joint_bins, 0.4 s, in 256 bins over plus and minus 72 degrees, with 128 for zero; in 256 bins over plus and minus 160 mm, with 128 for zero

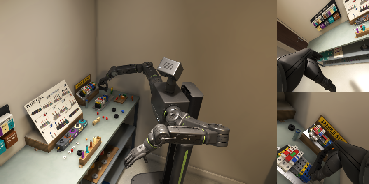R joints 75 97 -87 88 76 -44 28, 428 -630 159, 0 1 -100, 87 -49 0, 51, tips 13 -4 104, 13 82 106, 6 37 53, -8 34 48, -18 34 44. L joints 51 121 -40 118 109 -58 7, 362 465 351, 0 0 -100, -100 0 0, 81, tips 13 10 103, 18 -89 104, 3 -90 105, -11 -90 102, -24 -88 86. Torso joints 730. Base. Camera 589 1232 1193, -22 -84 -49, -97 21 8

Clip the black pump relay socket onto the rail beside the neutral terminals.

121 123 111 114 136 152 123 112 128 128 128 128 128 128 128 128 128 128 128 128 128 128 128 128 128 128 128 128 128 128 255 128 128 128 128 128 128 128 128 128 128 128 128 128 128 128 128 128 128 128
